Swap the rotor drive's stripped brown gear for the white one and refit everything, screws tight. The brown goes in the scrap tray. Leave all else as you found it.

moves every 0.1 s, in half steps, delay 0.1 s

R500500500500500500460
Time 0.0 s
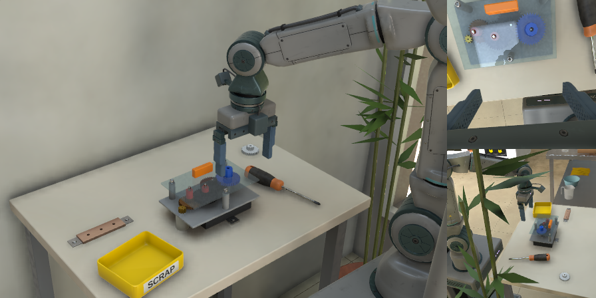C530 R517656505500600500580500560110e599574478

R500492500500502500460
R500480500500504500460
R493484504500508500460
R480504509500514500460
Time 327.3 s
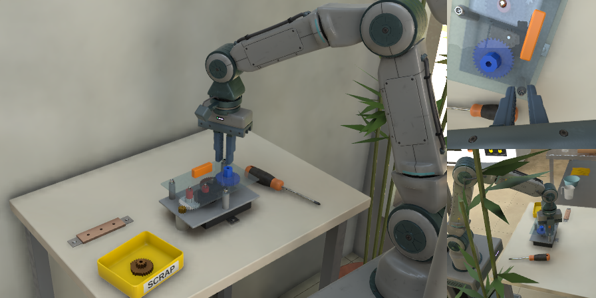C530 R508674539500600500407500537015e580580500

R500500500498390500500
R500500500500388500500
R500500500500396500500
R500500500500434500500
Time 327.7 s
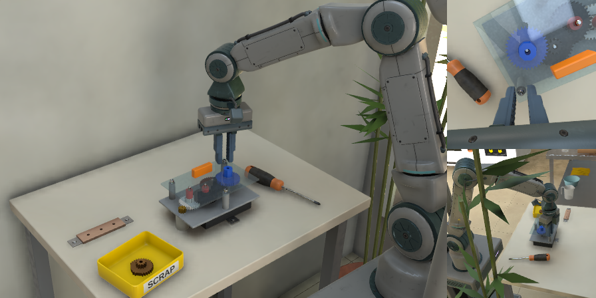C530 R508674539500600500409500458015e581580502

hold
hold
hold
R502500500500546500485
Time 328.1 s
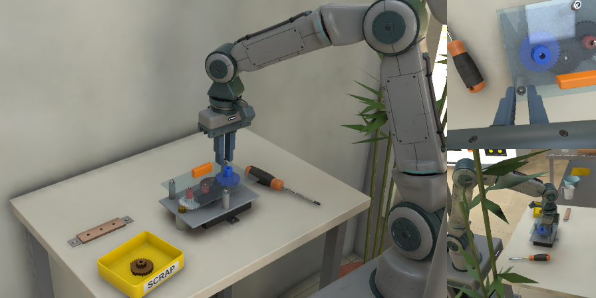C530 R508674539500600500419500441015e581581503

R502500500500592500500
R500500500500612500500
R500500500500614500500
R500500500500612500500
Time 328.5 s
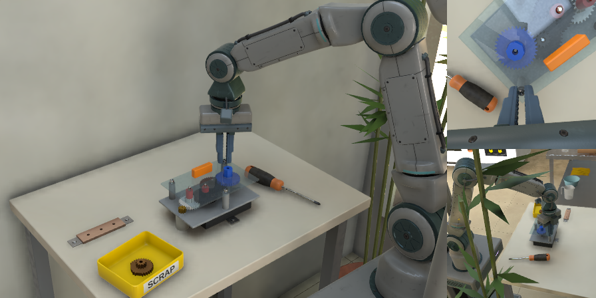C530 R508674539500600500400500501008e581580501

R500500500500612500500
R500500500500614500500
R500500500500614500500
R500500500500612498500
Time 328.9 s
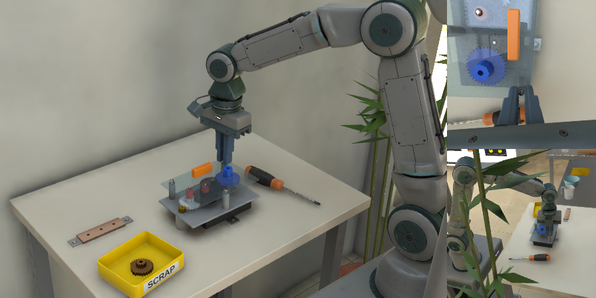C530 R508674539500600500434500575008e580580499

R500500500500612498500
R500500500500612500500
R500500500500614500500
R500500500500614500500
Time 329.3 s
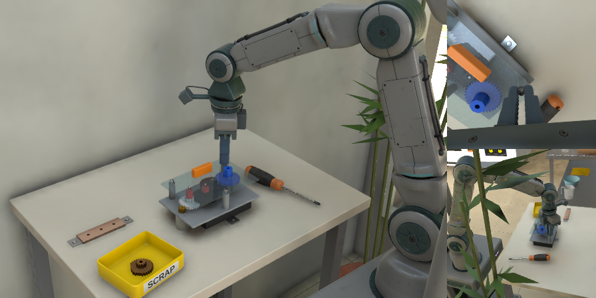C530 R508674539500600500511500599008e579580497

R500500500500612500500e490498486
R500500500500612500500
R500500500500614498500
R500500500500614498500
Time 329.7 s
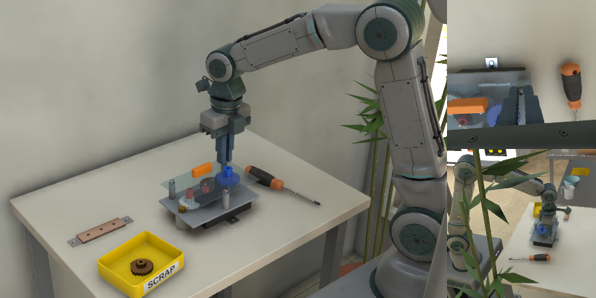C530 R508674539500600500581500559008e577580495

R500500500500612500500
R500500500500612500500
R500500500500606500500
R500500500500566500500
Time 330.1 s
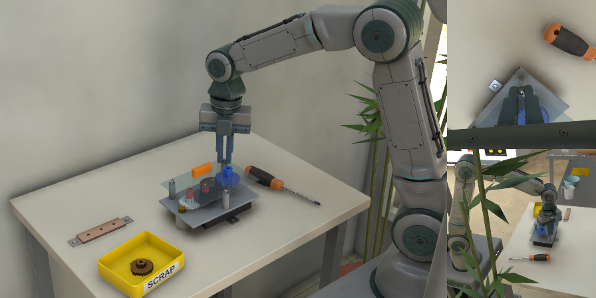C530 R508674539500600500598500480008e576580493

R500500500500524500500
hold
hold
R500500500500500500510
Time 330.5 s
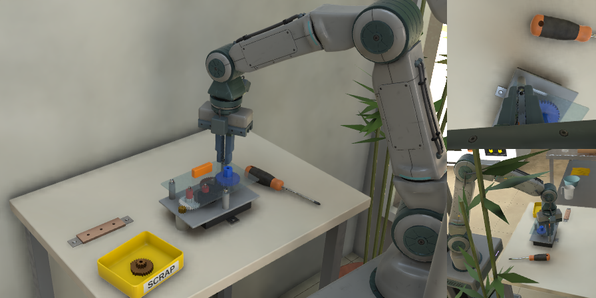C530 R508674539500600500592500462008e575580492

R500500500500500500508
R500500500500506500500
R500500500500540500500
R500500500500576500500
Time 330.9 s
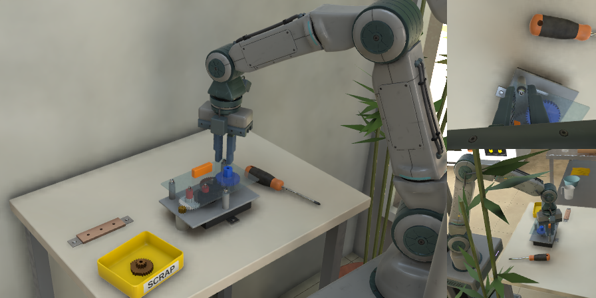C530 R508674539500600500590500457016e575580492

R500500498498594500500
R500498500498592500500
R500484500500558498500
R500468500500522498536
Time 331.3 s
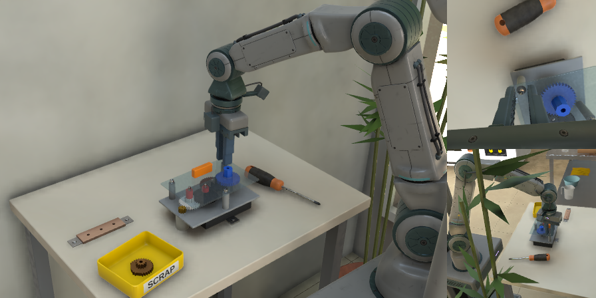C530 R508674539500600500547500412016e575580491

R502462501500508500500
R505466503500512500500
R510472508500522500500
R518476514500532500500
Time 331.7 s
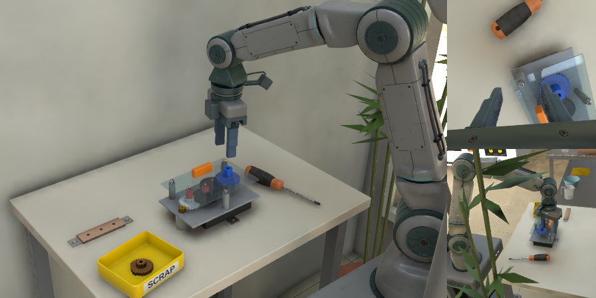C530 R509666539500600500537499407052e577579490

R528488520500536500500
R533502523500538500500
R533510523500538500500
R533512523500538500500
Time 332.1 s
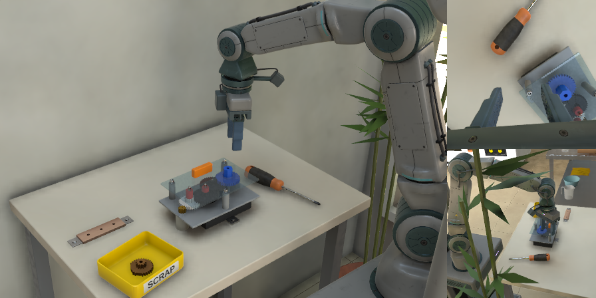C530 R515665544500600500511500401052e580578490

R533512523500538500500
R533514523500538498500
R531518523500538498500
R528522520500538500500
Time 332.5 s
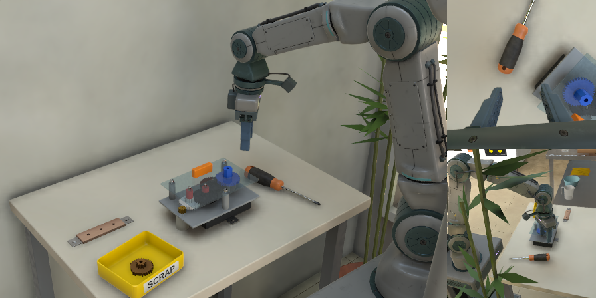C530 R522667548500600500483500401052e581578490

R525528518500538500500
R520530516500538500500
R515532511500536500500
R510532506500530500500
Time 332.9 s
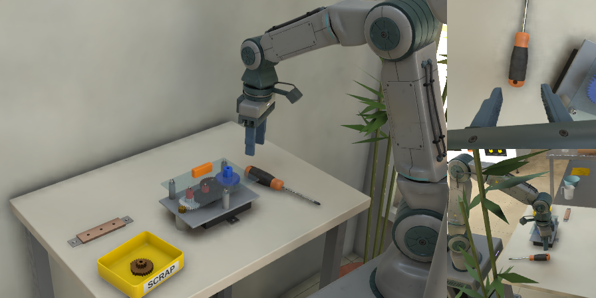C530 R527673552500600499456499410052e581578491

R505530503502520500500
R500528502502512500500
R500532500
R500534500
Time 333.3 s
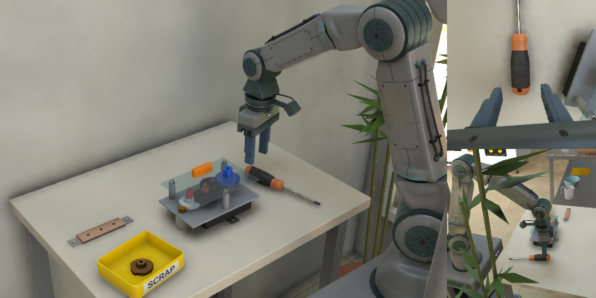C530 R527680553500600500444500417052e578579492

R500522500
hold
hold
R500500500
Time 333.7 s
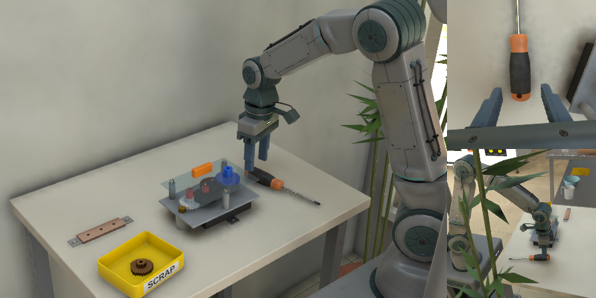C530 R528684553500600500444500417052e576580493

R500502500
R500508500
R500518502
R500536502500498500500
R502546501500496500500
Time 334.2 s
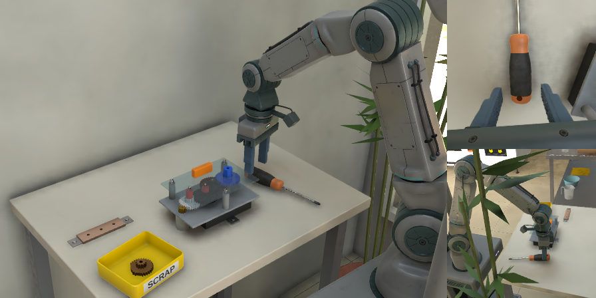C530 R528687553500600500444500417052e575580494

R500540502
R500526500
R500512500
hold
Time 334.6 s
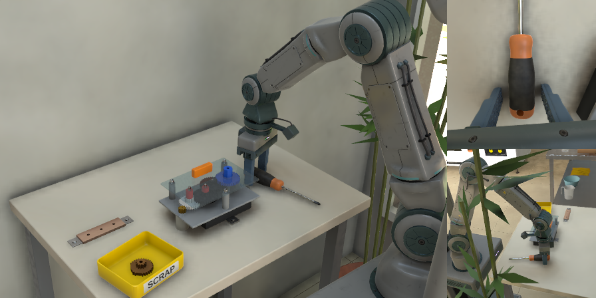C530 R528694553500600500446500416052e571582496

R500500500
R500500500500500500460
R500500500500500500460
R500500500500500500462
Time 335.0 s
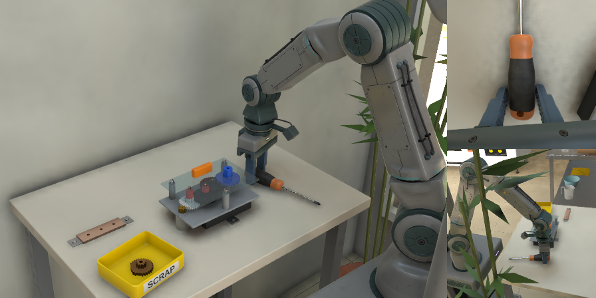C530 R528694553500600500446500416034e571582497

hold
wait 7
R500484500
R498468500
R495464505500496500500
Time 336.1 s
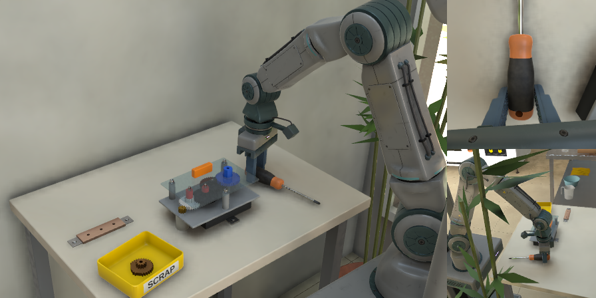C530 R528692553500600500446500416034e572582496

R492472508500492500500
R486480512500488500500
R481480515500482502500
R474476519501476504500
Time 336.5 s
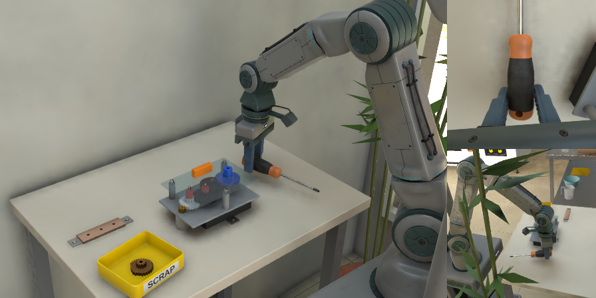C530 R525687555499600501452500412033e573581495

R466470521501472506500
R462466520504470509500
R461466516505470511500
R460464512503470514500
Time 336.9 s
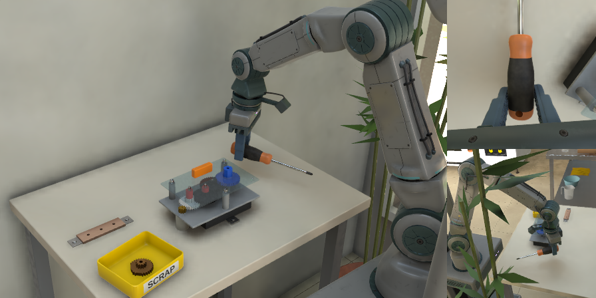C530 R518680559494600502471500404033e572582497

R457464509502472516500
R457462502503472520500
R456462499503472522500
R455462495502474524500
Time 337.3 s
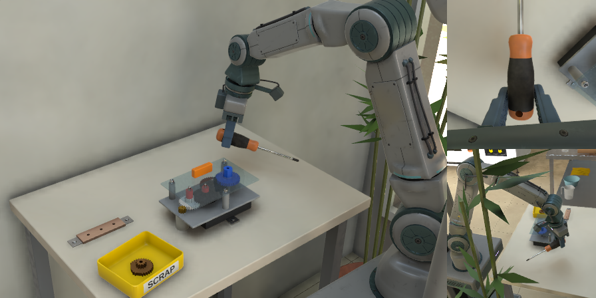C530 R509672560481598501492500400033e574581498

R453462493499476527500
R456460488497478530500
R457460486498478532500
R459462484496480532500
